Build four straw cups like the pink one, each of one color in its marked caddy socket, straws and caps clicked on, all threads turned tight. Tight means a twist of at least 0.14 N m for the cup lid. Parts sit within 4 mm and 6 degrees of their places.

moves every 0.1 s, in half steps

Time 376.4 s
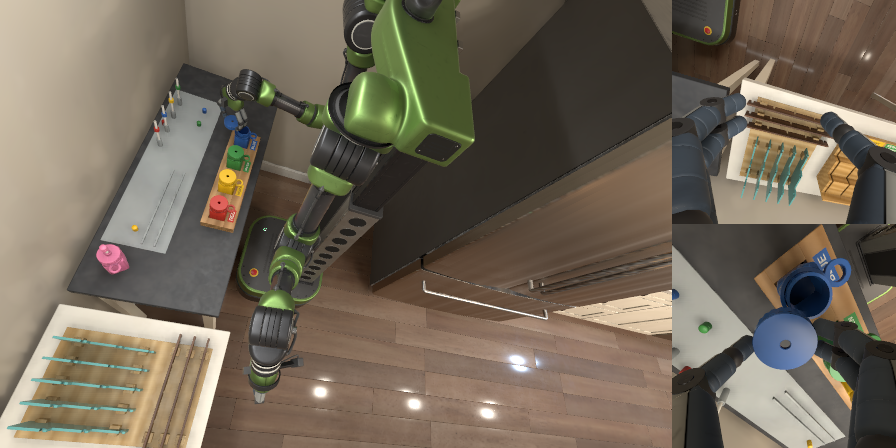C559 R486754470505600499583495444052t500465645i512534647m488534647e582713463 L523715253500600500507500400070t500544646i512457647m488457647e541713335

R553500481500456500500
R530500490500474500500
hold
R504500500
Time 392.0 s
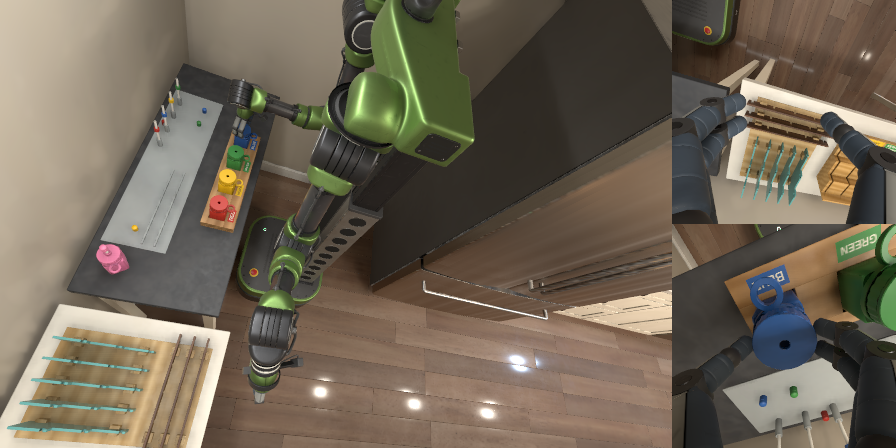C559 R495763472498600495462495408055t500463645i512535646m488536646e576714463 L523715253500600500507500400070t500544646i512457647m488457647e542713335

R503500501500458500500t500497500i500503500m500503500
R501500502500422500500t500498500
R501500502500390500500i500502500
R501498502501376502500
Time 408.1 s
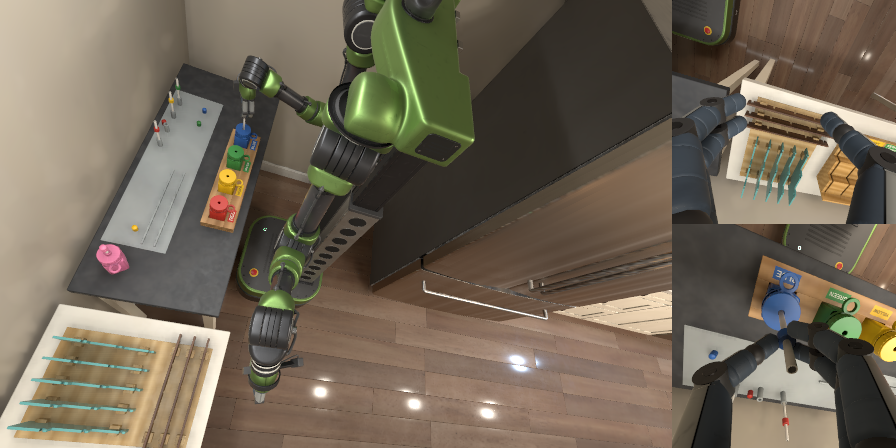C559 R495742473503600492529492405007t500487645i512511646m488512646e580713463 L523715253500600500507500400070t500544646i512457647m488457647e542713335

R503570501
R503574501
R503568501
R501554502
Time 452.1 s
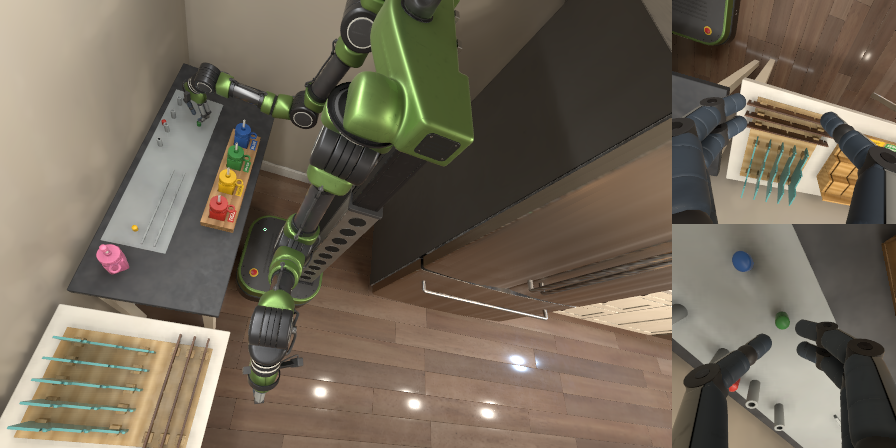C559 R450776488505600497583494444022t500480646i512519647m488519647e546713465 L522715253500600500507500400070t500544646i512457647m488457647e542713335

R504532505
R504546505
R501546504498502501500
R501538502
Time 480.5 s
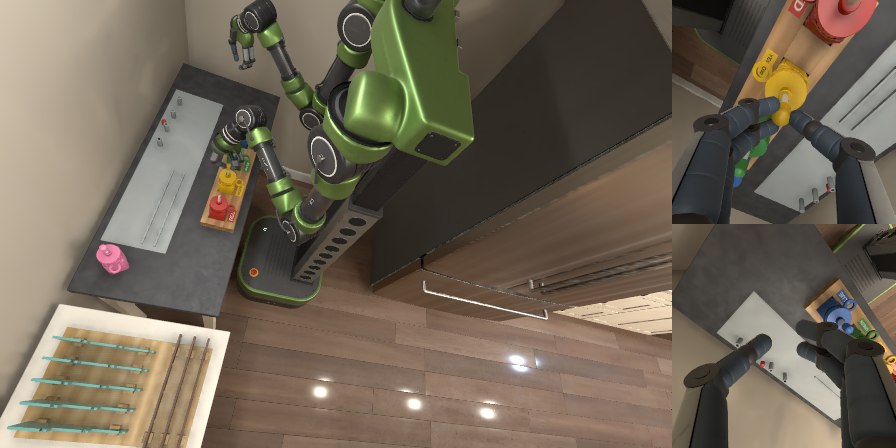C559 R485715506500600500569500427022t500480646i512519647m488519647e557714465 L487746415506600502406507467007t500513645i512488646m488489646e547714352

L502514499
L502506499
hold
hold
Lt500493497i500507498m500506498
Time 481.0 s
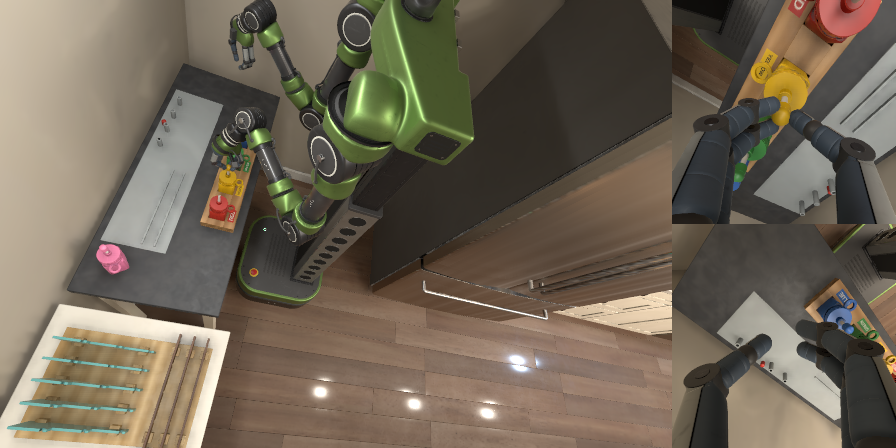C559 R485715506500600500569500427022t500480646i512519647m488519647e557714465 L487748415506600502406507467007t500513645i512488646m488489646e548714352

L501500497t500487494i500511496m500510496
L501506497t500482491i500515494m500514494
L502514499
L502520499i500515493
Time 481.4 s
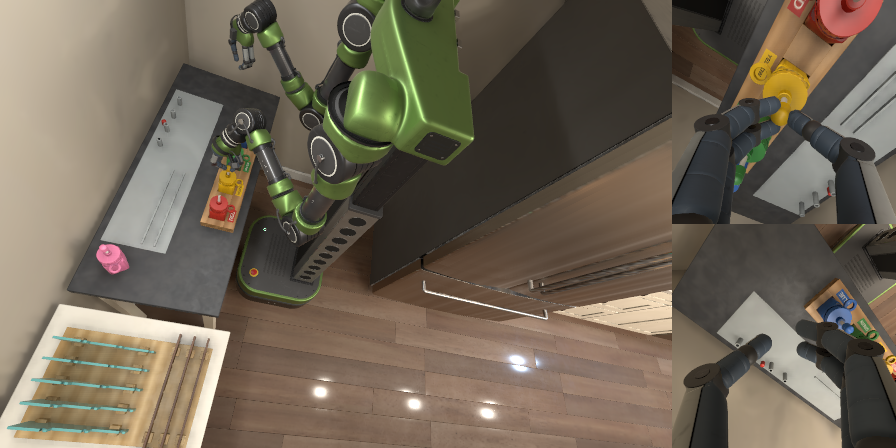C559 R485715506500600500569500427022t500480646i512519647m488519647e557714465 L487749415506600502406507467005t500511644i512488646m488490646e548714352

L502522499t500485493
L503524497t500484492i500516493
L503530497t500482491i500518492m500515493
L503530497t500479489i500519492m500517492
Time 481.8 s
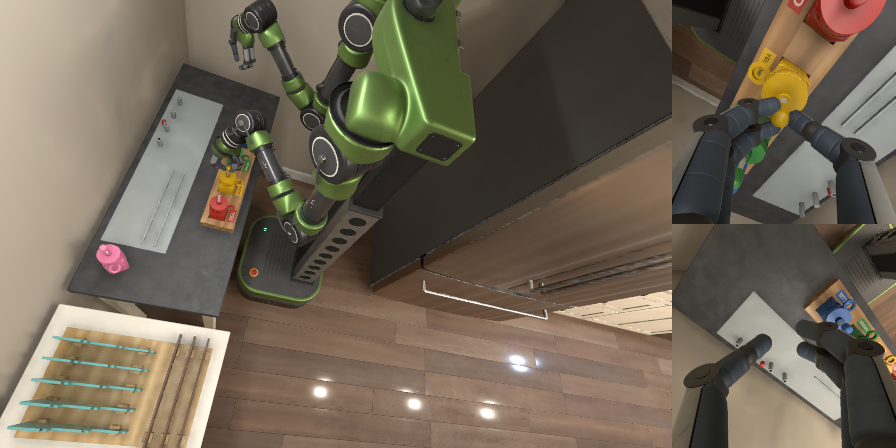C559 R485715506500600500569500427022t500480646i512519647m488519647e557714465 L487750415506600502406506467004t500511643i512488645m488490645e548714351

Lt500478489i500520492m500518492
L503516497
L503502497t500478489
L503492497
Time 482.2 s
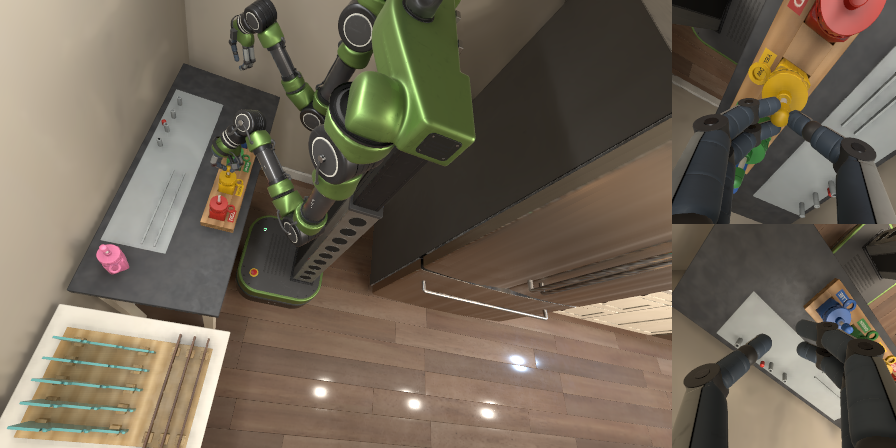C559 R485715506500600500569500427022t500480646i512519647m488519647e557714465 L487750415506600502406507467004t500511643i512488646m488491645e548714352

L503484497
L504484499
L504488499
hold
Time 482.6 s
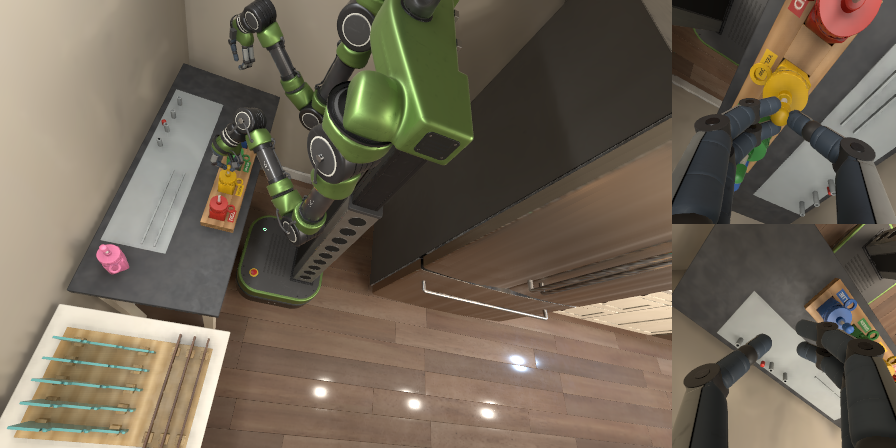C559 R485715506500600500569500427022t500480646i512519647m488519647e557714465 L487748415507600502406507467004t500511643i512489646m488491646e548715352

hold
hold
L500508500
L500514500
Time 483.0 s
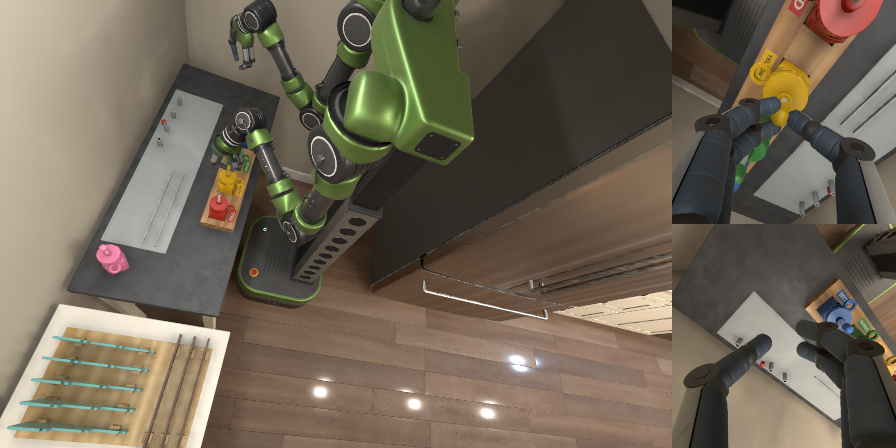C559 R485715506500600500569500427022t500480646i512519647m488519647e557714465 L487749415507600502406507467004t500511643i512489646m488491646e548714352

L502514499
hold
hold
R496516495500514500500 L503502497t500483492i500515493m500513494
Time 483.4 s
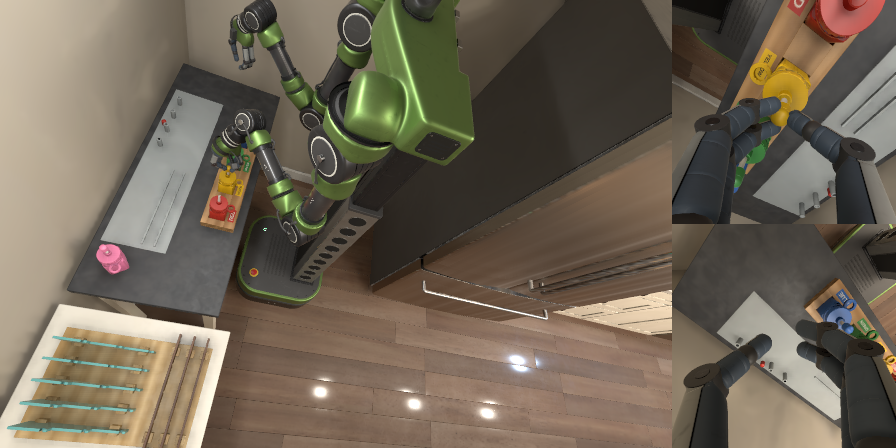C559 R485715506500600500569500427022t500480646i512519647m488519647e557714465 L487749415506600502406507467004t500511643i512489646m488491646e548714352

R489534494500528500500 Lt500494498i500505498m500505498
R479558491500548500500 L501500497t500501500i500499500m500499500
R474574489500562500500 Lt500502500i500498500m500498500
R470586484499574503500 L504498499t500502500i500497500m500497500
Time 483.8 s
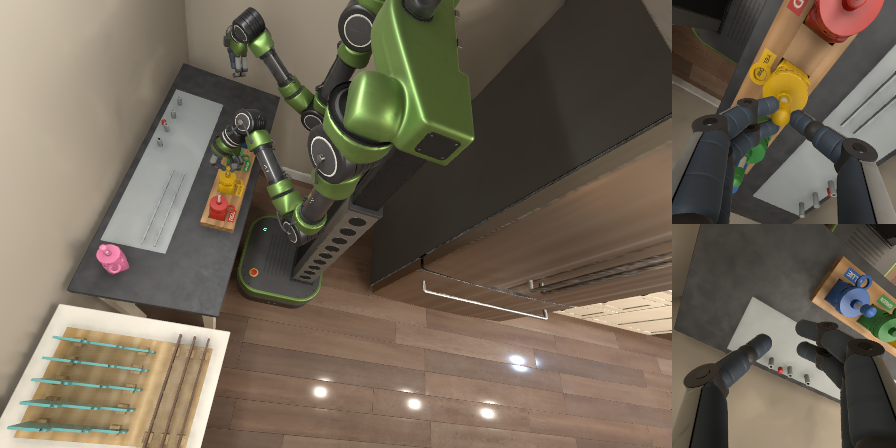C559 R482724505501600500549499413022t500480646i512519647m488519647e558714464 L487749415506600502406507467008t500513644i512487646m488489646e548714352

R467588483500582506500 L504494499t500503500i500496500m500496500
R466586484503586512500 L504476499t500506500i500494500m500493500
R466584484504586520500 L500454496t500506501m500493501
R467578483504584531500 L493426477501498502500t500504501m500496501
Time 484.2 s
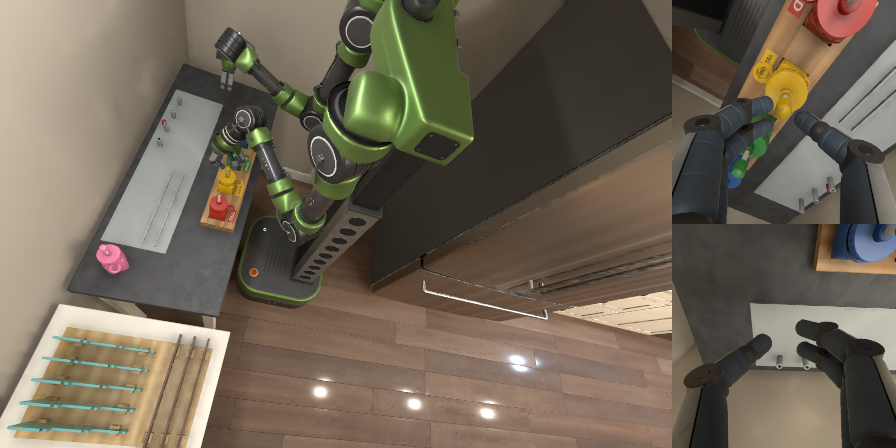C559 R474742502492600502493502400022t500480646i512519647m488519647e557714464 L487744414506600502406507467021t500519645i512481646m488482646e548714352

R467574483502584538500 L485410452t500501501i500499500
R467568483497586542500 L473418416501494502500
R467564481491586542500 L465440385499492503500
R465560482483588539500 L457468364497490503500
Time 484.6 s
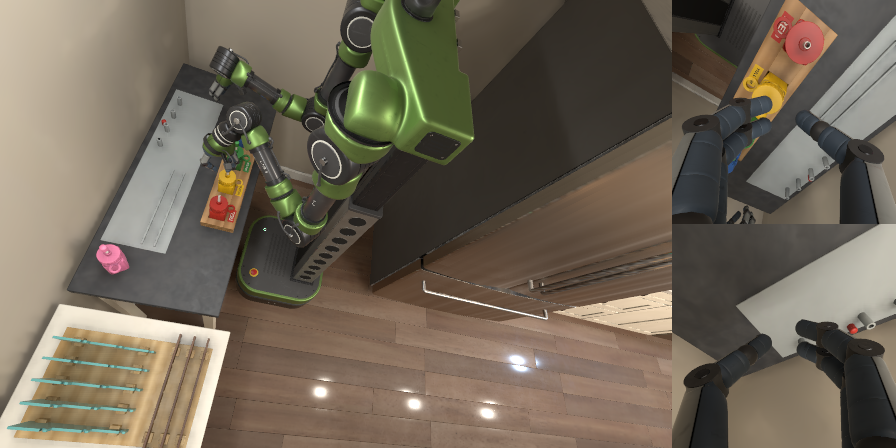C559 R468754499471595509444491417022t500480646i512519647m488519647e558714463 L481731399505600503407506463022t500520645i512481646m488481647e549714351

R462556481477588535500 L453484355497490503500
R459550484471590529500 L452496353497488503500
R459546484465590525500 L452500353497488503500
R459538484461590520500 L452500353497488503500
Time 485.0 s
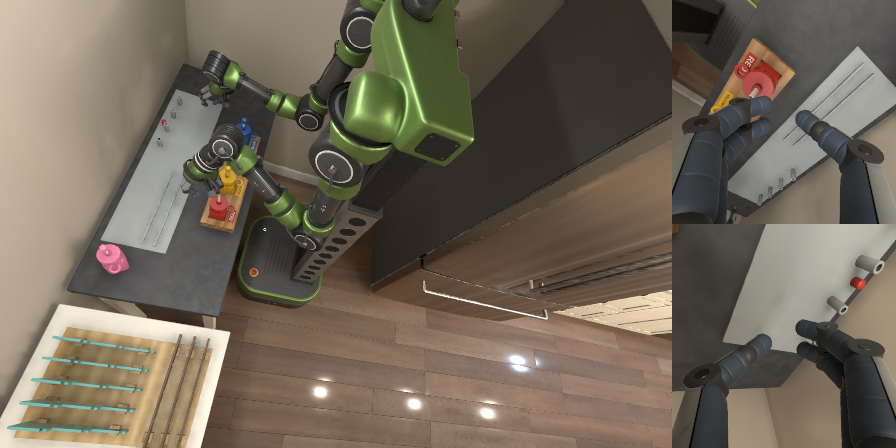C559 R460763496460591512414467462022t500480646i512519647m488519647e552714465 L472730373504600502410504457022t500520645i512481646m488481647e555714349

R459532484460592518500 L452498353497490503500
R457524483459592516500 L453486355495490504500
R457518483458594514500 L455470361495490504500
R457510483458594513500 L459448374495490504500
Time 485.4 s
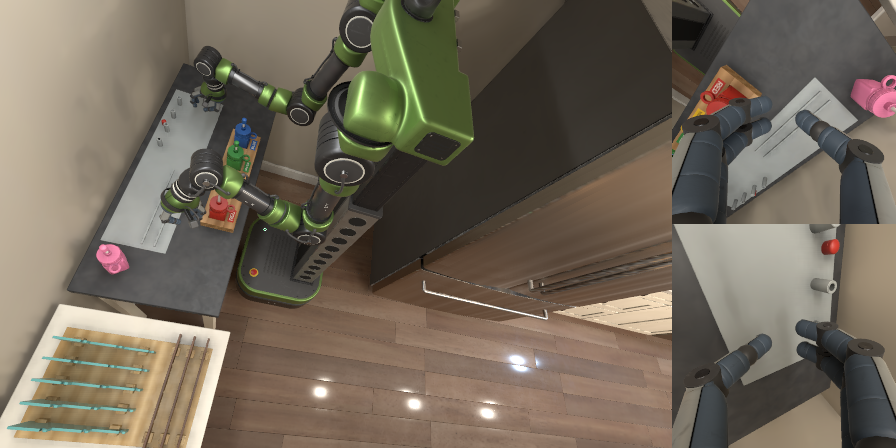C559 R452768493458590513413456523022t500480646i512519647m488519647e544712467 L464727348502600501413502451022t500520645i512481646m488481647e554714352

R457506483457594511500 L464434394497492503500
R457502483455594507500 L475434420497494503500t500501500
R457498483456594502500 L484444444
R458498482459594495500 L492464469498498501500
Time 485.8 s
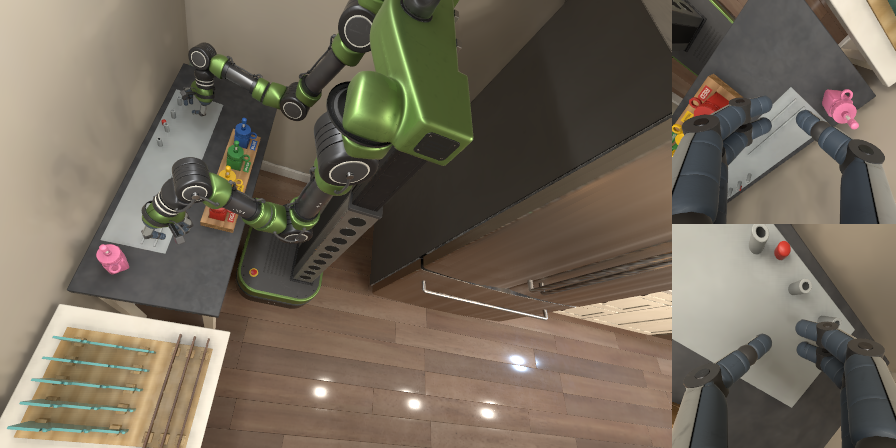C559 R443769490462592512445467576022t500480646i512519647m488519647e538711470 L459716335500600500414500448022t500520645i512481646m488481647e542714352

R457496483462594485500
R457498483465594477500
R455498484469596471500 L502498499
R457498483475596469500
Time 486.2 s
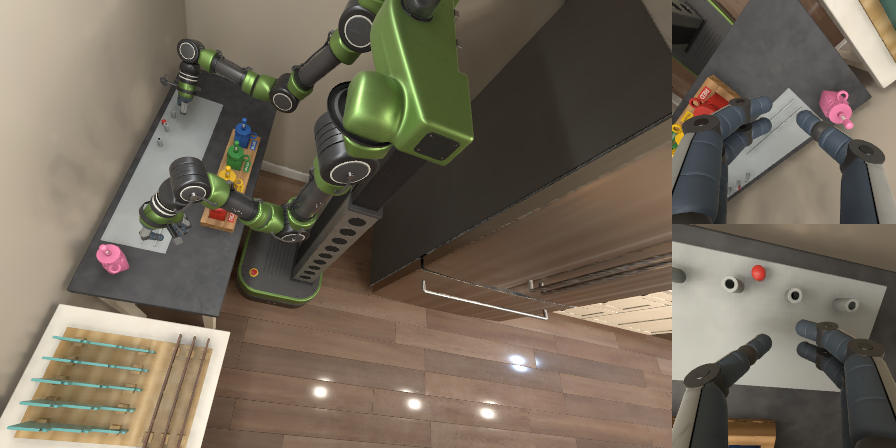C559 R436769487483598509495490599022t500480646i512519647m488519647e528707473 L459715334500600500415500448022t500521645i512481646m488481647e539714352

R456496481479598469500
R456496481486598475500
R456498481491600484500
R458498480496602491500
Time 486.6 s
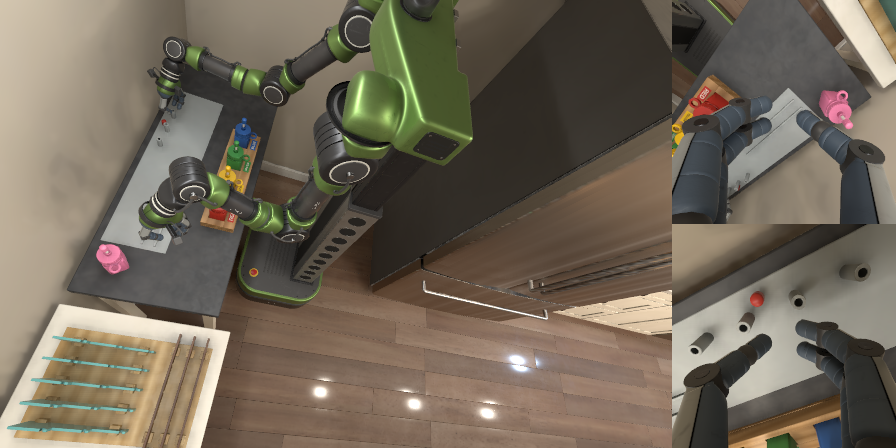C559 R428769483502600505552494585022t500480646i512519647m488519647e520703474 L459715334500600500415500448022t500521645i512481646m488481647e539714352

R458500482499604496500
R458508482499598498500
R462518485500590500500
R471532488500568500500
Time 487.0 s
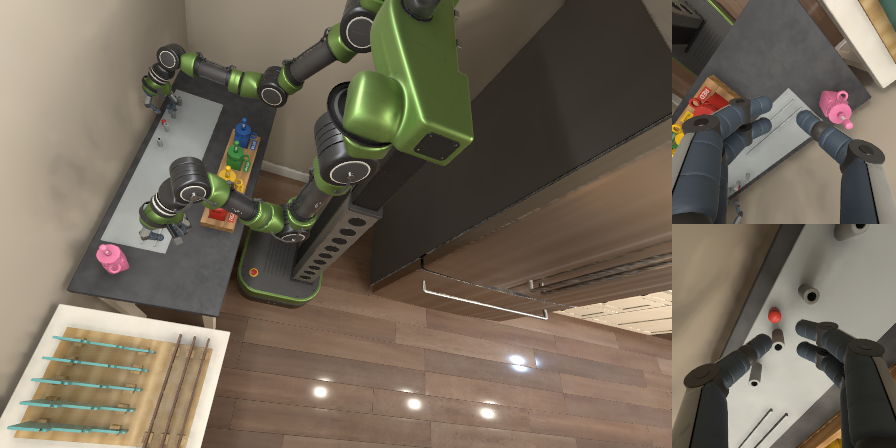C559 R420771481507600502591493541022t500480646i512519647m488519647e517702471 L459715334500600500415500448022t500521645i512481646m488481647e539714352

R482540492501544502500
R493532494501522502500
hold
hold
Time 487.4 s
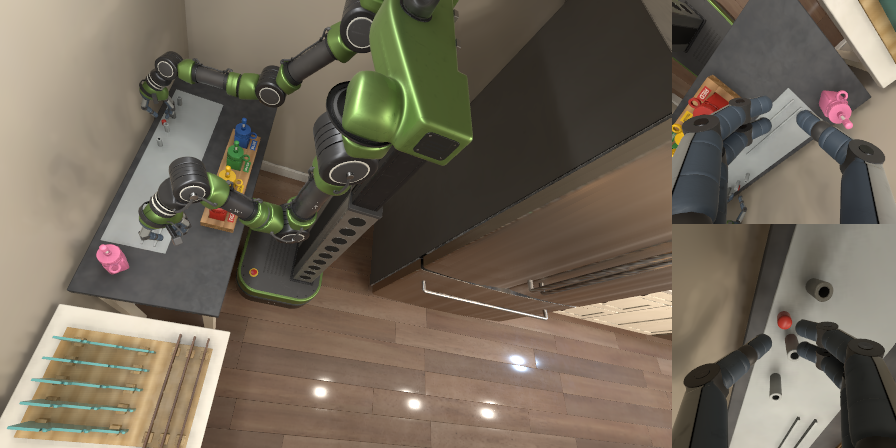C559 R418776480506600501596493528022t500480646i512519647m488519647e515701470 L459715334500600500415500448022t500521645i512481646m488481647e539714352

R504500500
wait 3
R501498502 L501500502
hold
hold
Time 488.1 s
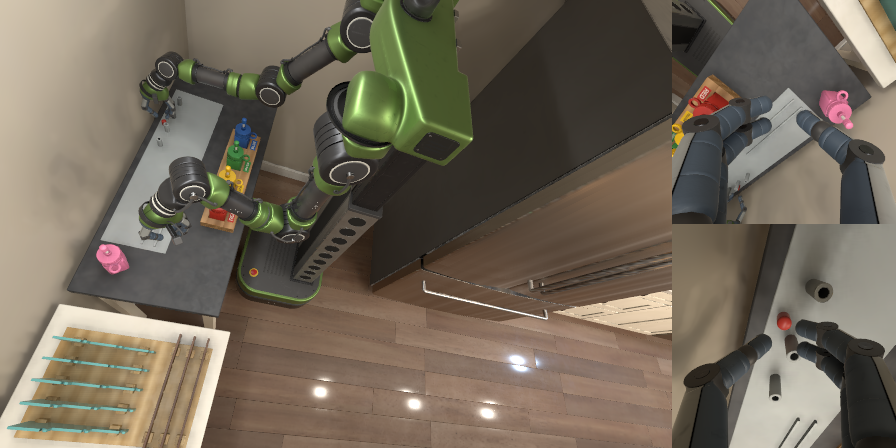C559 R418776480506600502596494528022t500480646i512519647m488519647e515701470 L458715334500600500415500448022t500521645i512481646m488481647e539714352

hold
R503512503500510500500
R504526505500518500500
R503540503500518500500
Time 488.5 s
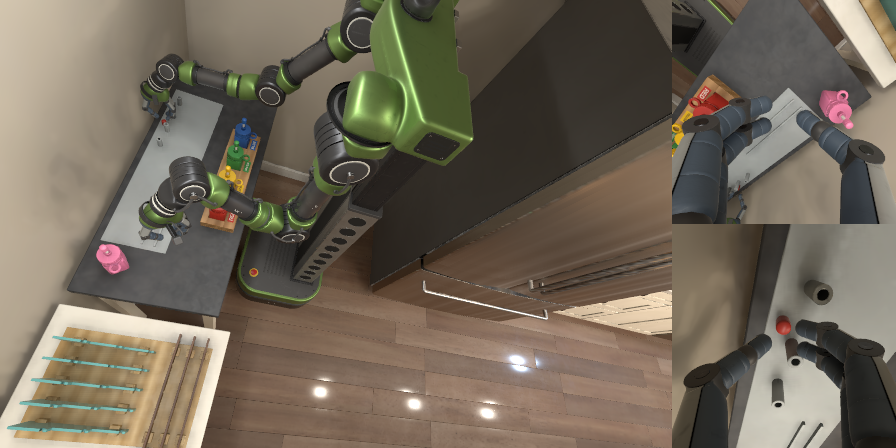C559 R419779480507600501597493522022t500480646i512519647m488519647e515701470 L459715334500600500415500448022t500521645i512481646m488481647e539714352

R503544501501512502500
R503538501
R503528501
R502514499
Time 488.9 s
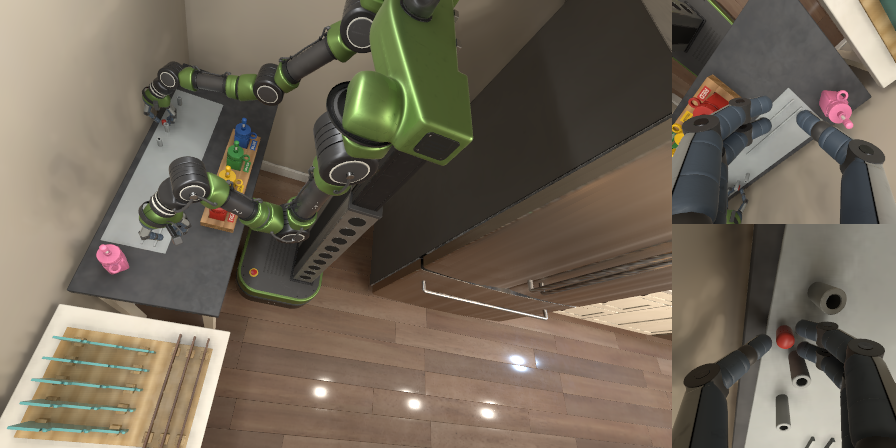C559 R419786481506600501598494518022t500480646i512519647m488519647e513700470 L458715334500600500415500448022t500521645i512481646m488481647e539714352

hold
hold
hold
Rt500505500i500495500m500496500
Ri500494500m500495500
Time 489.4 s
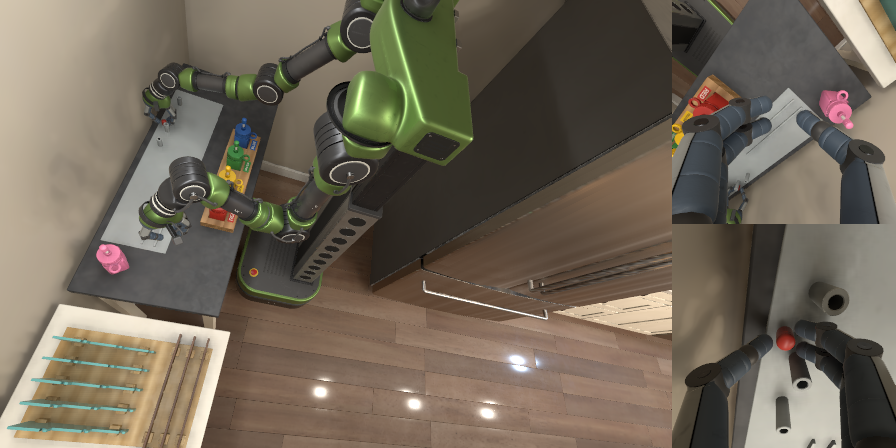C559 R419786480506600501598494518018t500482646i512517647m488517647e513699470 L459715334500600500415500448022t500521645i512481646m488481647e539714352

Rt500506500i500494500m500495500
Rt500506500i500494500m500495500
Rt500505500i500494500m500495500
Rt500501500i500499500m500494500
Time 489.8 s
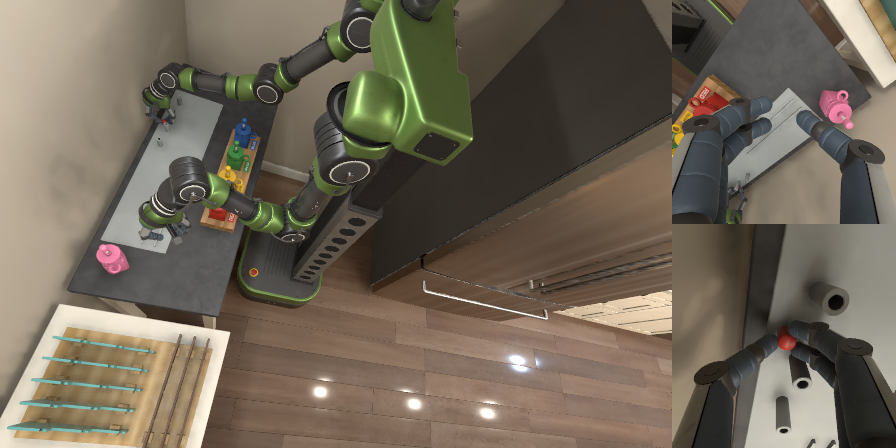C559 R419786480506600501598494518009t500486646i512513648m488513647e513699470 L458715334500600500415500448022t500521645i512481646m488481647e539714352

Rt500504498i500497498m500497499
Rt500507496i500494497m500496497
Rt500509496i500493497m500496497
Rt500507497i500495498m500496498
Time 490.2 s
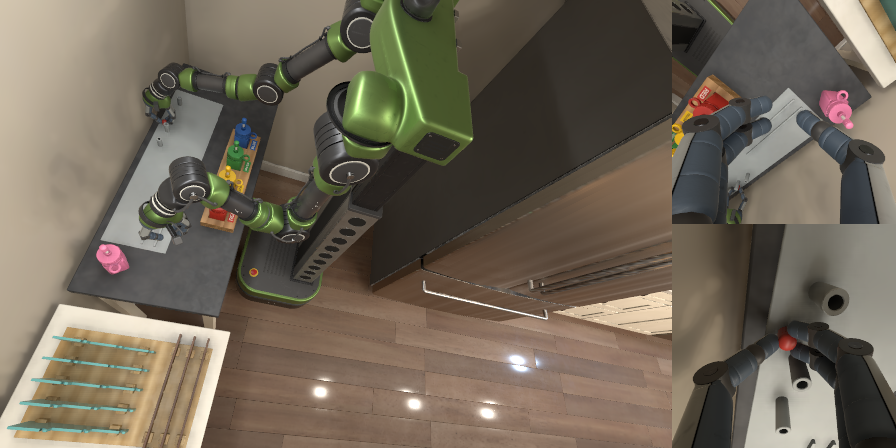C559 R419786480506600501598494518007t500488645i512512647m488513646e513700470 L458715334500600500415500448022t500521645i512481646m488481647e539714352

Rt500506498
hold
Rm500495498
hold
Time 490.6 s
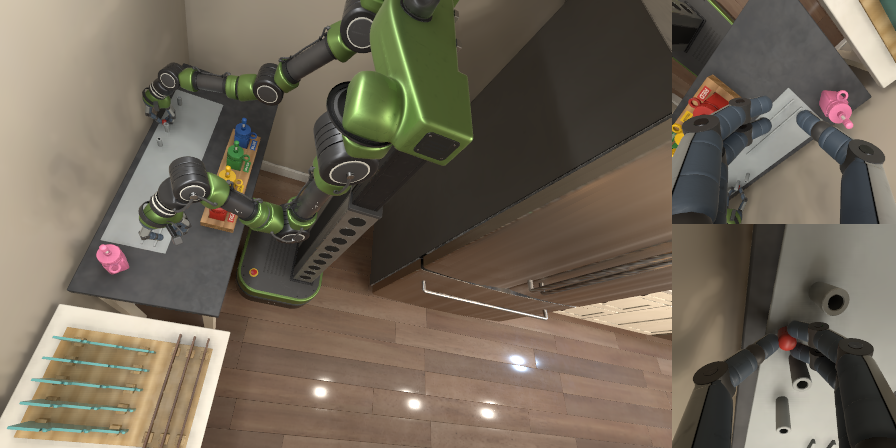C559 R419786480506600501598494518008t500487645i512512647m488513646e513700470 L458715334500600500415500448022t500521645i512481646m488481647e539714352

R503494501i500494498
R503472501
R502442499t500507498
R500404500t500507497
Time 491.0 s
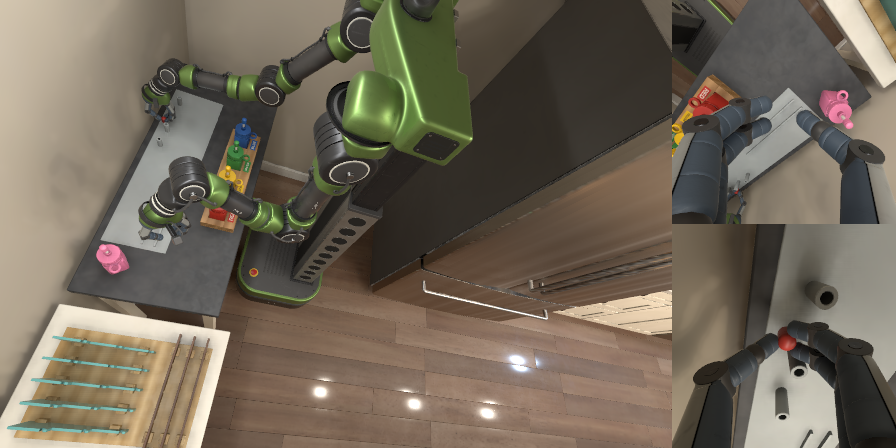C559 R419782481506600501598494518008t500487645i512512647m488512646e515701470 L458715334500600500415500448022t500521645i512481646m488481647e539714352

R501372497m500495498
R509352490500498500500t500508497i500493497m500494498
R517346478499494498500
R540366448499486498500
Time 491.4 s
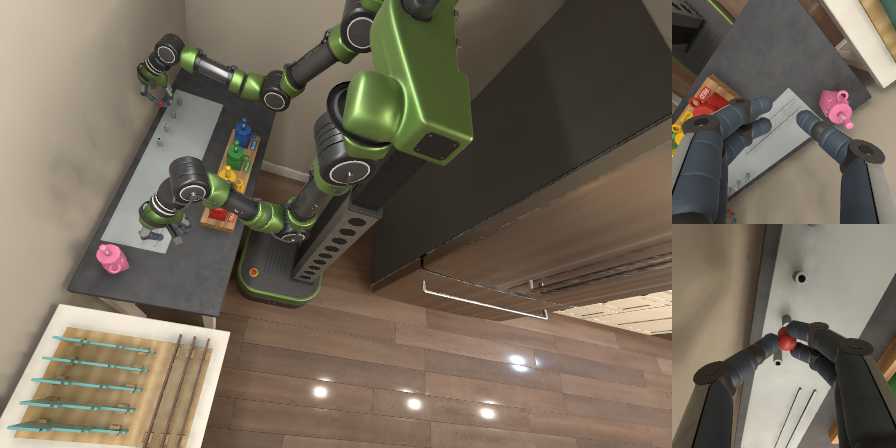C559 R420758479505600501598494520007t500488645i512511647m488512646e520703469 L459715334500600500415500448022t500521645i512481646m488481647e539714352

R558390419499478498500
R578426392499472498500
R586452380499468498500
R592476373499466498500
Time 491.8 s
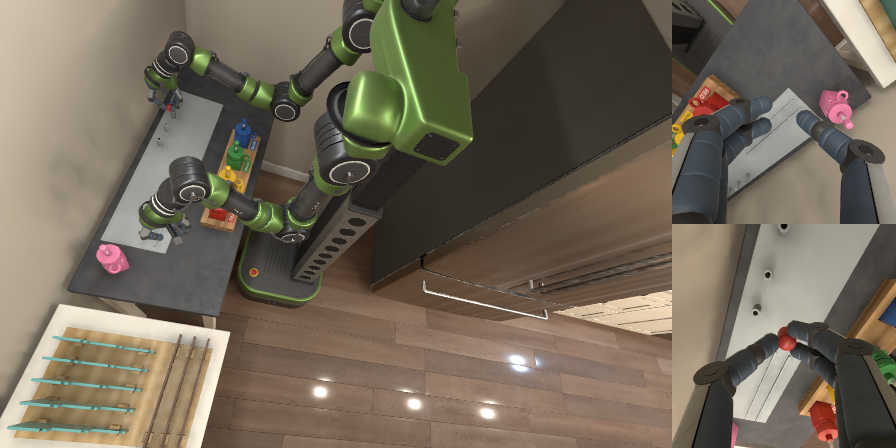C559 R433742460505600502593494536007t500488645i512511646m488512646e528708464 L459715334500600500415500448022t500521645i512481646m488481647e539714352

R593490371499464498500
R593498371499464498500
R592500369499464498500
R593500371499466498500
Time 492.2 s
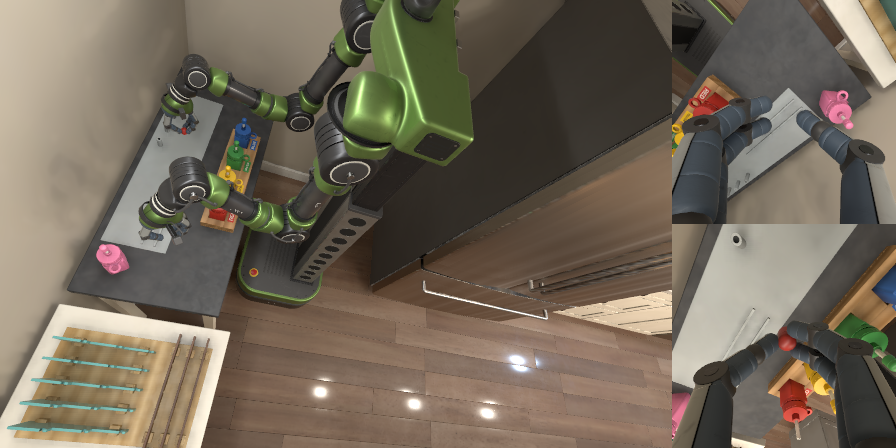C559 R449741437505600504583494556007t500488645i512511646m488512646e540712459 L458715334500600500415500448022t500521645i512481646m488481647e539714352

R593500371499466498500
R593500371498466501500
R593500371498464501500
R594502372497464499500
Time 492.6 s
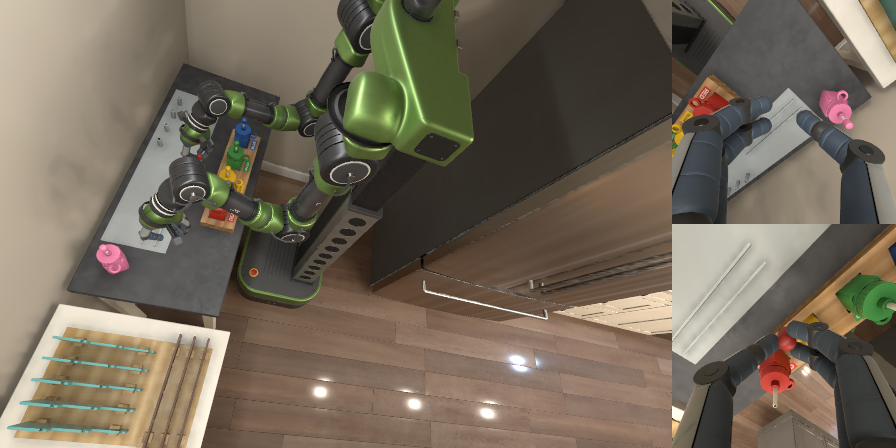C559 R465741413503600505569494572007t500488645i512511646m488512646e549713456 L459715334500600500415500448022t500521645i512481646m488481647e539714352

R594500372499466498500
R589500377499468498500
R583500385497470499500
R568500406497474499500
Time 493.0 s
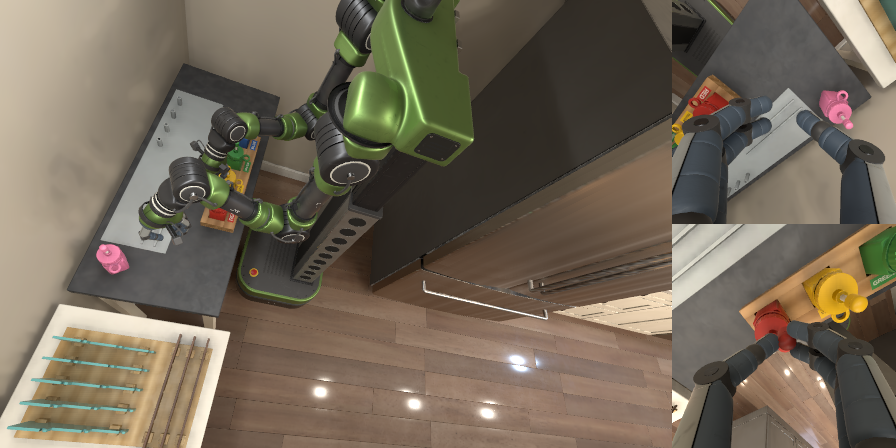C559 R480741392503600506554493584007t500488645i512511646m488512646e552713454 L458715334500600500415500448022t500521645i512481646m488481647e539714352

R552500430497480499500
R531498458
hold
hold
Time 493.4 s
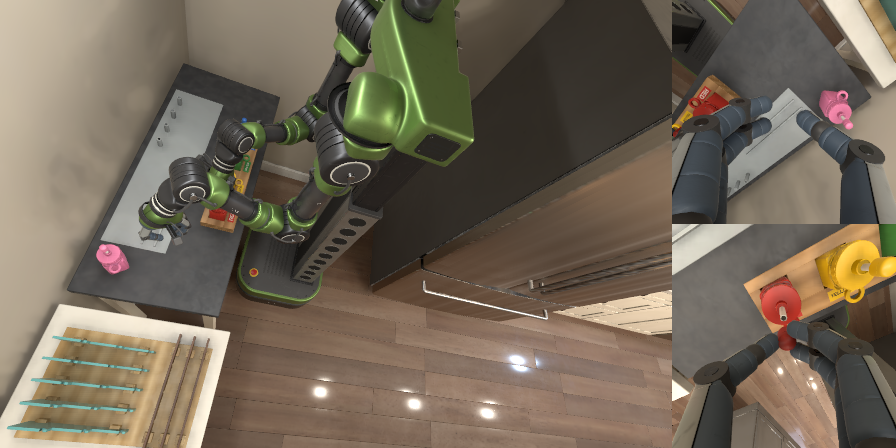C559 R485741385503600506548494588007t500488645i512511646m488512646e552713452 L458715334500600500415500448022t500521645i512481646m488481647e539714352

hold
hold
hold
R494506507
R487512510
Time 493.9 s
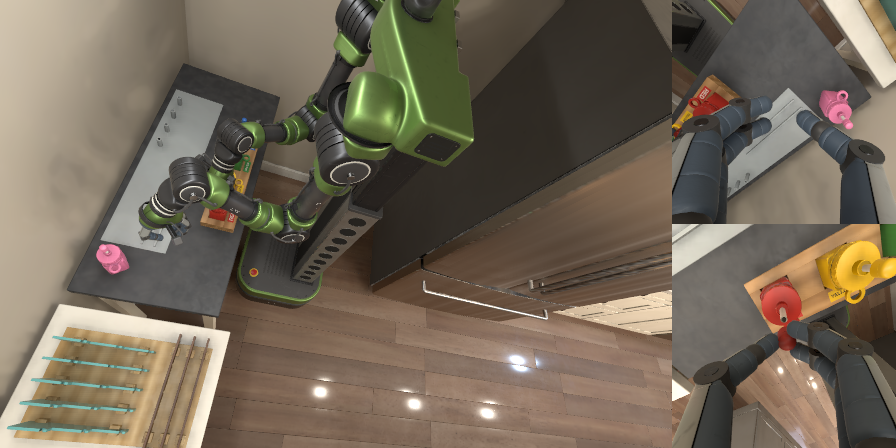C559 R485742385503600505548494588007t500488645i512511646m488512646e552713452 L458715334500600500415500448022t500521645i512481646m488481647e539714352

R487522510
R492526507
R500526504
R501522502
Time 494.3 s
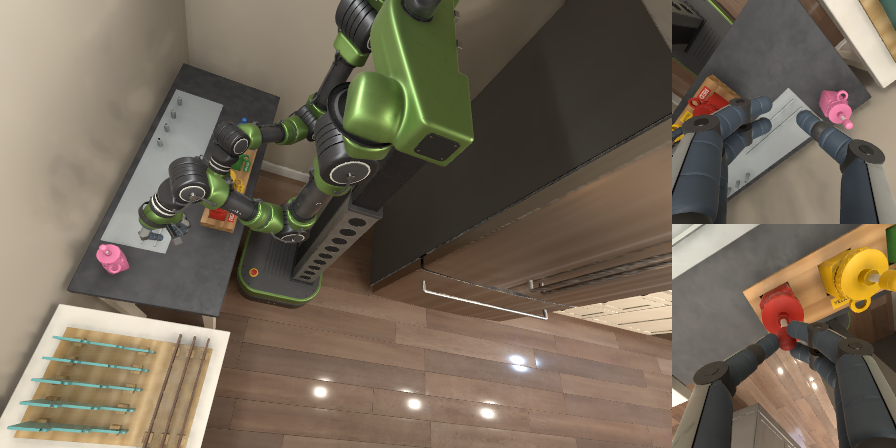C559 R483746386503600505548494588007t500488645i512511646m488512646e552713453 L458715334500600500415500448022t500521645i512481646m488481647e539714352

R503514501
hold
hold
hold
Rt500511496i500492497m500492497
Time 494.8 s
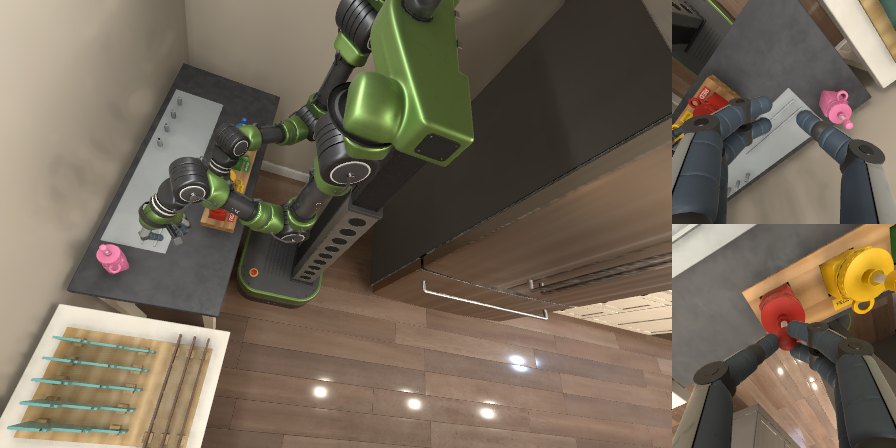C559 R483748386503600505548494588007t500488645i512511646m488512646e553713453 L458715334500600500415500448022t500521645i512481646m488481647e539714352

Rt500518491i500485494m500486494
R503506501t500524487i500480491m500481491
R503514501m500480491
R503520501
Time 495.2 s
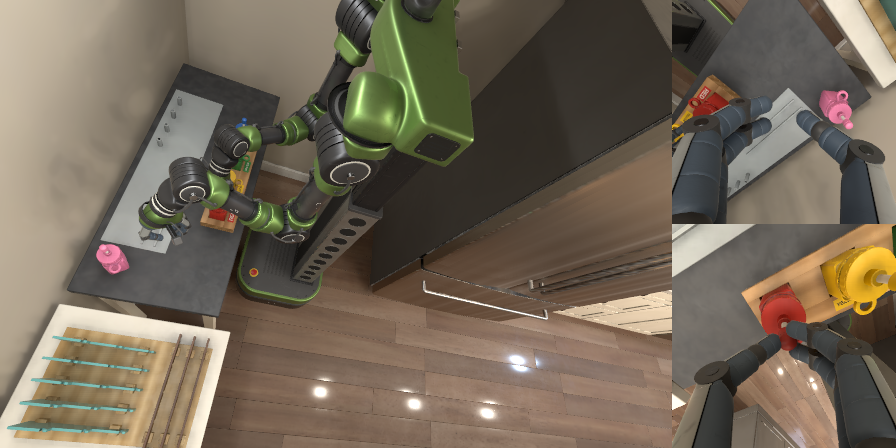C559 R483749386503600505548494588004t500490644i512511646m488511646e553713453 L458715334500600500415500448022t500521645i512481646m488481647e539714352

R503520501
R503526503i500480490
R503532503
R501532504
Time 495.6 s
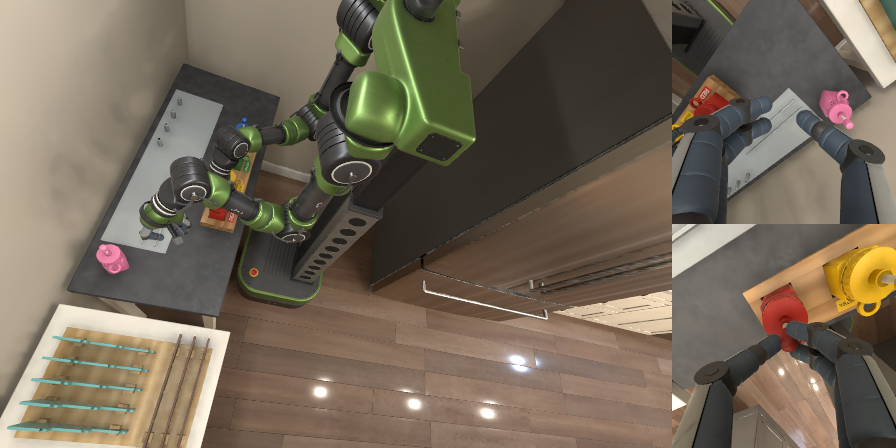C559 R483750386502600505548495588004t500490644i512511646m488512646e553713453 L459715334500600500415500448022t500521645i512481646m488481647e539714352

hold
R504518505
R504504505
R504494505
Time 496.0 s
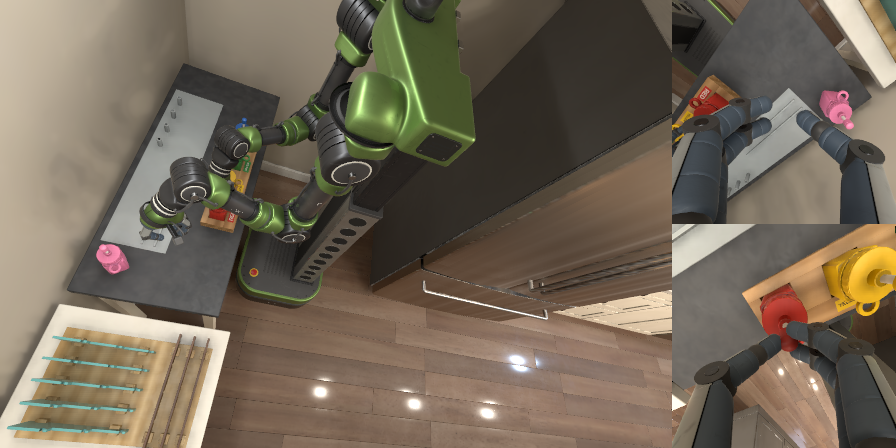C559 R483750386503600505548494588004t500491643i512511646m488512646e553713453 L459715334500600500415500448022t500521645i512481646m488481647e539714352

R503486503
R503486503
hold
hold
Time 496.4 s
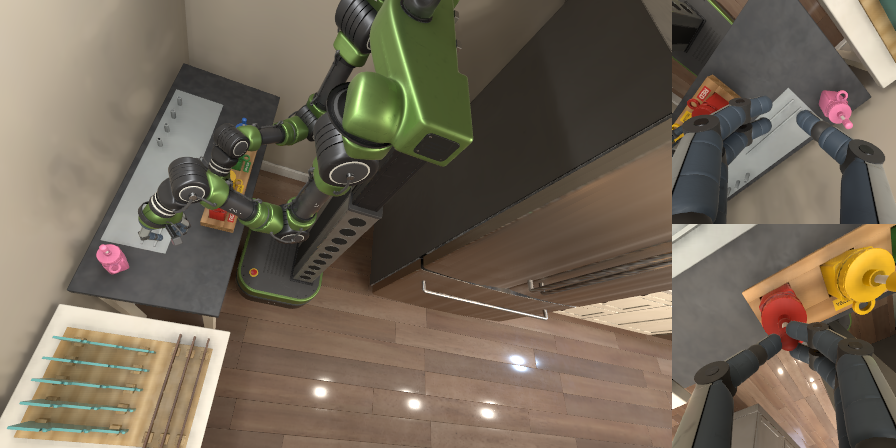C559 R483748386503600505548494588004t500490644i512511646m488512646e553714453 L458715334500600500415500448022t500521645i512481646m488481647e539714352

hold
hold
hold
R501506502
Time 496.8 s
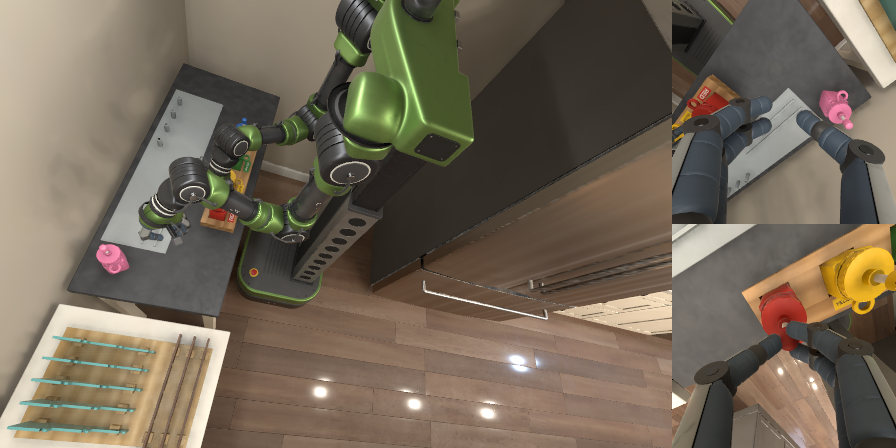C559 R483748386503600505548494588004t500490644i512511646m488512646e553713453 L458715334500600500415500448022t500521645i512481646m488481647e539714352

R501514502
hold
R503506501
hold
